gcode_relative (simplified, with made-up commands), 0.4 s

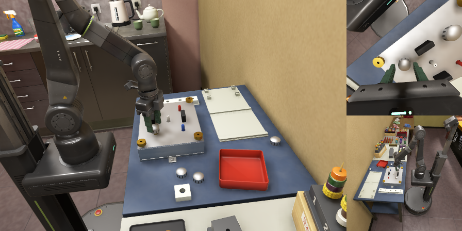R 366 -13 100, 0 0 -100, 51 86 0, 49. Base. Camera 438 -750 608, 0 84 -54, 99 -7 -10

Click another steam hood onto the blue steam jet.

G91 G1 X24.7 Y-52.9 Z52.5 A0.0 B0.0 C0.0 S52.3
